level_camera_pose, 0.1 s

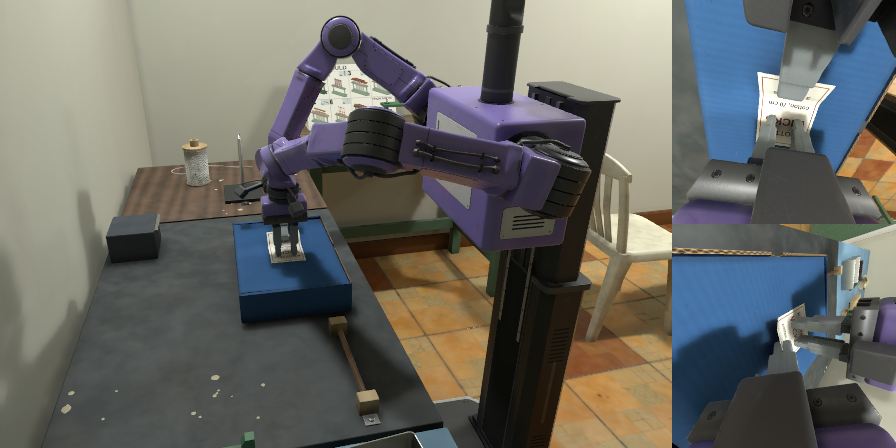R -128 542 1121, 15 62 -77, 13 -79 -60, 0. L -114 549 1062, 0 100 1, 98 0 20, 24. Base. Camera 626, 0 42 91, 100 0 0
R468636530515562423513421440000 L472637516500600501598500520024 B500500500

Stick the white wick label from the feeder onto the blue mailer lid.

R468635530516561422513421440000 L472639515501600500598499520024
